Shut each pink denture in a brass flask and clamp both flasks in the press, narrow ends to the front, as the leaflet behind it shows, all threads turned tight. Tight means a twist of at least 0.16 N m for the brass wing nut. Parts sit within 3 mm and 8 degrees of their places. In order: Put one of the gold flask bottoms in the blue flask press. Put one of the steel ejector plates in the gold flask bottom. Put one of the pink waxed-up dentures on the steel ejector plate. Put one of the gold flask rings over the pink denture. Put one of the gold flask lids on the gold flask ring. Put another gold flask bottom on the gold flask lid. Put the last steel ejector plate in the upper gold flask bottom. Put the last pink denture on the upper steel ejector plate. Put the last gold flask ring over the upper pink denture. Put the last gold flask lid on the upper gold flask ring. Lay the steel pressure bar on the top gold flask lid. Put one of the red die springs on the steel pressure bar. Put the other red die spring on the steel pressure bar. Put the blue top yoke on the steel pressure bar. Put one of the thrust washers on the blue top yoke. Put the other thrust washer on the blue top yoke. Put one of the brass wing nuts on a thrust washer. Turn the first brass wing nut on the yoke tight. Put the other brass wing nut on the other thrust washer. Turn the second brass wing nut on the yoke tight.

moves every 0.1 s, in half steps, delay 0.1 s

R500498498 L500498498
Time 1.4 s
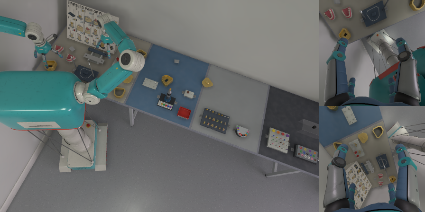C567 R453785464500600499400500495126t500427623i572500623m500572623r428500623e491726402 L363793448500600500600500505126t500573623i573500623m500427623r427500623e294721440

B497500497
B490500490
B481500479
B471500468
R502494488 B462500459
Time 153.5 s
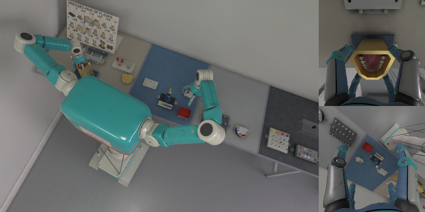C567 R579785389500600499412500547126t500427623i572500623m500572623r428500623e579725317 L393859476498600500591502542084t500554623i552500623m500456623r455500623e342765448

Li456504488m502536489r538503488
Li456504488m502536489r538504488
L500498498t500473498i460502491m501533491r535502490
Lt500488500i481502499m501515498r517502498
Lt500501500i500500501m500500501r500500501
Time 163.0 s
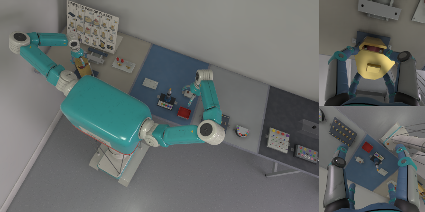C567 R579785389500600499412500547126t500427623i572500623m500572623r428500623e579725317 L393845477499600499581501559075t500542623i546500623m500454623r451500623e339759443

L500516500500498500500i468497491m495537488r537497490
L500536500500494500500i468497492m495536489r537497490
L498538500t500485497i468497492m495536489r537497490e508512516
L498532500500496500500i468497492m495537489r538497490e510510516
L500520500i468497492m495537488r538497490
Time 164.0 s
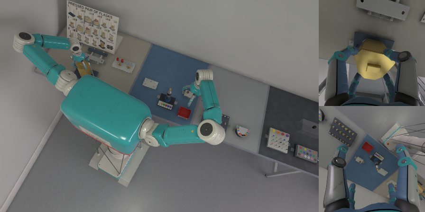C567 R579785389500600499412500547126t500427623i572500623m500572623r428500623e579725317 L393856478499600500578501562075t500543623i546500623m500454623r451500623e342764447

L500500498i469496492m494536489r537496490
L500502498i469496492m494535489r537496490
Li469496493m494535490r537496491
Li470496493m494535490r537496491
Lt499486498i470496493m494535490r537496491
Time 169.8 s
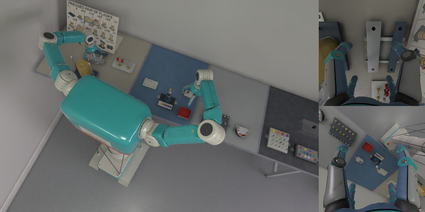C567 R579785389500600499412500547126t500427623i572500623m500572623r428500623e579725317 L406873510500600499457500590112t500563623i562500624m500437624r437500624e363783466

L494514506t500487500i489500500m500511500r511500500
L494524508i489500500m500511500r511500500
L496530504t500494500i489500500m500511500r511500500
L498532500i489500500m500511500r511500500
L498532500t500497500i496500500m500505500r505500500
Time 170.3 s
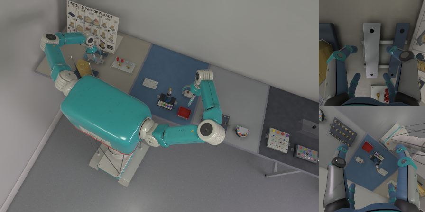C567 R579785389500600499412500547126t500427623i572500623m500572623r428500623e579725317 L405879511500600499458500591085t500550623i549500624m500451624r451500624e364787466

L500526500t500495500i496500500m500504500r504500500
L498520498t500501500i499500500m500501500r501500500
L498514498t500497499i488500498m500512498r512500498
L500510498t500497500i497500500m500503500r503500500
L500506500t500495500
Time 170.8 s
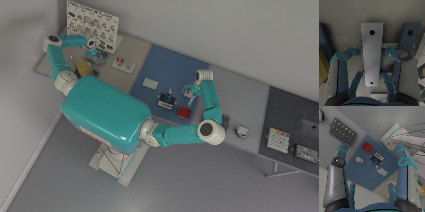C567 R579785389500600499412500547126t500427623i572500623m500572623r428500623e579725317 L405885511499600499458500591072t500546623i539500623m500461623r461500623e366791467

hold
Lt500498500i502500500m500498500r498500500
Lt500498500
Li499500500m500501500r501500500
Lt500491500i490500500m500510500r510500500
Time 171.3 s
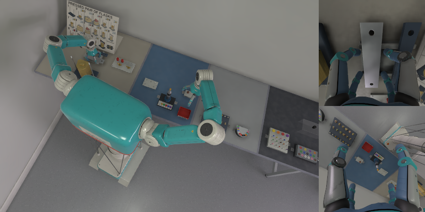C567 R579785389500600499412500547126t500427623i572500623m500572623r428500623e579725317 L405886511499600500458500591071t500543623i541500623m500459623r459500623e367792467

Lt500488500i488500500m500512500r512500500
Lt500488500i488500500m500512500r513500500
Lt500498500i499500500m500501500r501500500
Lt500492497i486500495m500514495r514500495
Lt500483494i473500489m500527489r527500489
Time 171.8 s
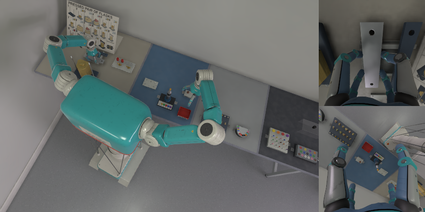C567 R579785389500600499412500547126t500427623i572500623m500572623r428500623e579725317 L405886511500600500458500591055t500534624i534500624m500466624r466500624e367792467

Lt500477490i466500483m500534483r534500483
Li467500484m500533484
L500490498i468500485m500532485
L500480498r532500485
L500460496
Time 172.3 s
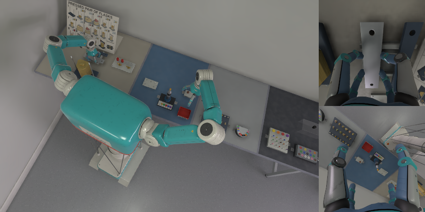C567 R579785389500600499412500547126t500427623i572500623m500572623r428500623e579725317 L405886511499600499458500591050t500532622i532500623m500468623r468500623e366792467

L498436492
L492408478
L486386462
L482372448
L478370440
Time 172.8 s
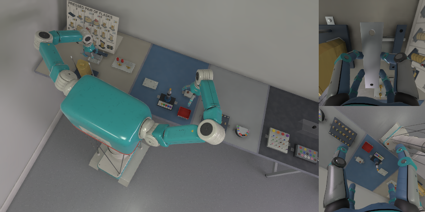C567 R579785389500600499412500547126t500427623i572500623m500572623r428500623e579725317 L403864505499600500457500591050t500532622i532500623m500468623r468500623e358780463

L478380440
L482390446
L486412456
L490436468
L494460482
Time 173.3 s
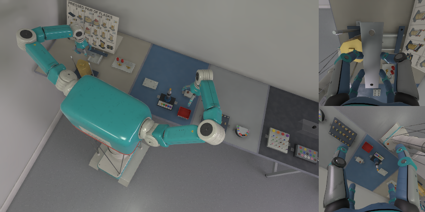C567 R579785389500600499412500547126t500427623i572500623m500572623r428500623e579725317 L399837491500600500457500590050t500532622i532500623m500468623r468500623e345762451

hold
hold
hold
L500494498
hold
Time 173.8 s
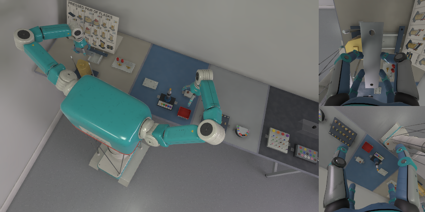C567 R579785389500600499412500547126t500427623i572500623m500572623r428500623e579725317 L398834490500600500457500590050t500532622i532500623m500468623r468500623e344760449

hold
L500496498
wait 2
L500494494
L492496476
L484498458
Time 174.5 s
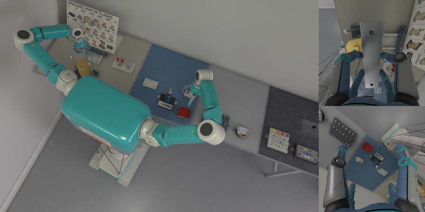C567 R579785389500600499412500547126t500427623i572500623m500572623r428500623e579725317 L398834489500600500457500590050t500532622i532500623m500468623r468500623e344760448

L478500446
L480500448
L484502460
L490504474
L496504488
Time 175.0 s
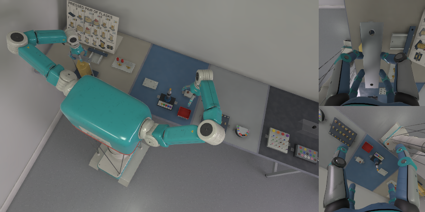C567 R579785389500600499412500547126t500427623i572500623m500572623r428500623e579725317 L394836477500600500457500590050t500532622i532500623m500468623r468500623e338756440

L498504494t500479492i469499485r532499485
L498504496i469499485r532499485
L500502498i468499485r532499485
L500502500i468499485r532499485
L500504500i469499485r532499485
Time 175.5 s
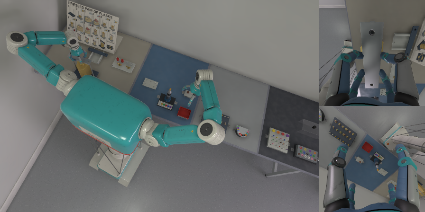C567 R579785389500600499412500547126t500427623i572500623m500572623r428500623e579725317 L393838476500600500457500590050t500532622i532500623m500468623r468500623e338756440

L500506498i469499485r532499485
L500506498i469499485r532499485
Li469498485r532498485
Li469498485r532498485
Li469498485r532498485
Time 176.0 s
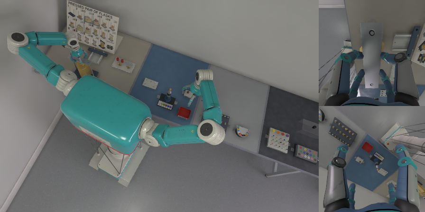C567 R579785389500600499412500547126t500427623i572500623m500572623r428500623e579725317 L393840476500600499457500590050t500532622i532500623m500468623r468500623e339757441

Li469498485r532498485
Li469498485r532498485
L498500500i469498485r532498485
L498504500i469498485r532498485
L498506498i469498485r532498485
L500506498i469498485r532498485
L500506498i469498485r532498485
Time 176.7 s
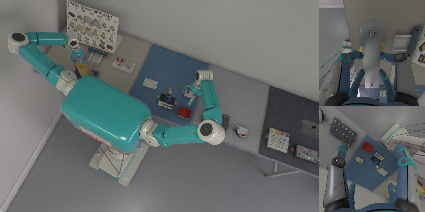C567 R579785389500600499412500547126t500427623i572500623m500572623r428500623e579725317 L393842476500600500457500590050t500532622i532500623m500468623r468500623e339757441

L500506500i469498485r532498485
L500506500i469498485r532498485
L500506498i469498485r532498485
L498508498i469498485r532498485
L500496498i469498485r532498485
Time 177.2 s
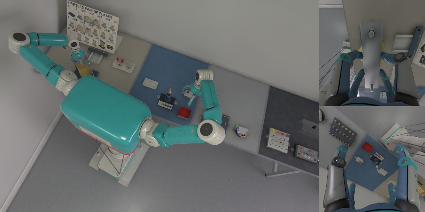C567 R579785389500600499412500547126t500427623i572500623m500572623r428500623e579725317 L393844476500600500457500590050t500532622i532500623m500468623r468500623e339758442

Li469498485r532498485
L500496500i469498485r532498485
Li469498485r532498485
Li469498485r532498485
Li469498485r532498485
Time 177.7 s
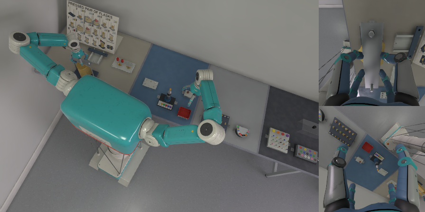C567 R579785389500600499412500547126t500427623i572500623m500572623r428500623e579725317 L393844476500600499457500590050t500532622i532500622m500468623r468500623e339758442

Li469498485r532498485
L498496498i469498485r532498485
Li469498485r532498485
L496498498i469498485r532498485
Li469498485r532498485
Li469498485r532498485
L498496498i469498485r532498485
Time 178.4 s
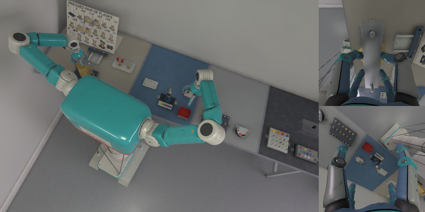C567 R579785389500600499412500547126t500427623i572500623m500572623r428500623e579725317 L393844476500600500458500591050t500532622i531500622m500468623r468500623e339758442

Li469498485r532498485
L500496498i469498485r532498485
Li469498486r532498485
L500496500i469497485r532497485
Li469497485r532497485
L500496500500502500500i469497485r532497485
Li469497485r532497485
L498496500500500500500i469497485r532497485
L498496500500498500500i469497485r532497485
Li469497485r532497485
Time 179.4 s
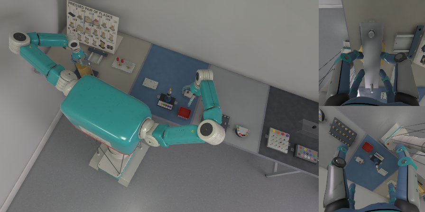C567 R579785389500600499412500547126t500427623i572500623m500572623r428500623e579725317 L393845476500600499458500591050t500532622i531500622m500468623r468500623e339759442

Li469497485r532497485
Li469497485r532497485
Li469497485r532497485
Li469497486r532497485
Li469497486r532497485
L498498498i469497485r532497485
L498502498502500500500i469497485r532497485
L498506498i469497485r532497485
L498508498i469497485r532497485
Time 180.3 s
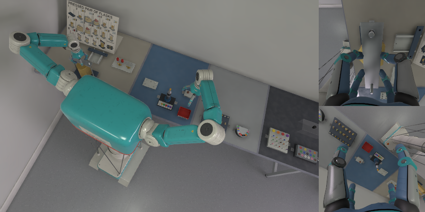C567 R579785389500600499412500547126t500427623i572500623m500572623r428500623e579725317 L393846476500600500457500590050t500532622i532500622m500468623r468500623e339759443

L498508498i469497485r532497485
L498508500i469497485r532497485
L498506500i469497486r532497485
L498506498i469497486m499532485r532497485
L498508498i469497485m499532485r532497485
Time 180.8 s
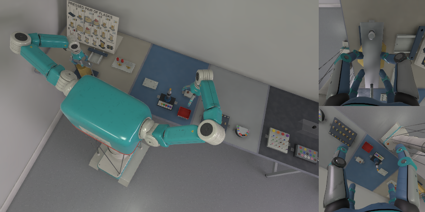C567 R579785389500600499412500547126t500427623i572500623m500572623r428500623e579725317 L393849476500600500457500590050t500532622i532500623m500468623r468500623e340760444

L498508498i469497485m499532485r532497485
L498508500i469497486m499532485r532497485
L498508500i469497486m499532485r532497485
L500506500i469497486m499532485r532497485
L500506500i469497485m499532485r532497485
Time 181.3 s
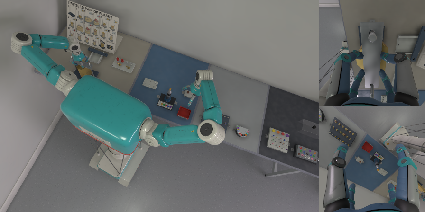C567 R579785389500600499412500547126t500427623i572500623m500572623r428500623e579725317 L393852476500600500458500591050t500532622i532500623m500468623r468500623e340762445

L498504500i469497485m499532485r532497485
Li469497486m499532485r532497485
L500496498i469497486m499532485r532497485
Li469497486m499532485r532497485
Li469497486m499532485r532497485
Li469497486m499532485r532497485
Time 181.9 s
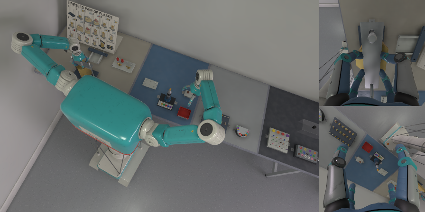C567 R579785389500600499412500547126t500427623i572500623m500572623r428500623e579725317 L393853476500600500457500590050t500532622i532500623m500468623r468500623e340762445

Li469497486m499532485r532497485
Li469497486m499532485r532497485
L498498500t500488496i482498494m500519494r519498494
Lt500499500i498500500m500502500r502500500
Lt500501500i501500500m500499500r499500500
Lt500502500i502500500m500498500r498500500
Lt500503500i503500500m500497500r497500500
Lt500506500i506500500m500494500r494500500
L500498498t500507500i507500500m500493500r493500500
Lt500504500i505500500m500495500r495500500
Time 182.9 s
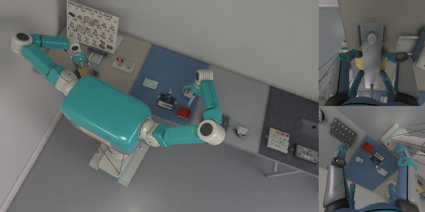C567 R579785389500600499412500547126t500427623i572500623m500572623r428500623e579725317 L393853476500600500457500590060t500537623i536500623m500464623r463500623e340762445

Lr498500500
hold
L500492500
L500480500
L502458500
L506428502
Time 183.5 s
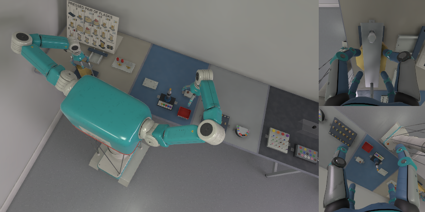C567 R579785389500600499412500547126t500427623i572500623m500572623r428500623e579725317 L393851476500600500457500590069t500541623i541500623m500459623r459500623e340762444

L520414510498502500500
L540420522498504500500
L564450537500514500500
L586490549500526500500
L600528555500544500500
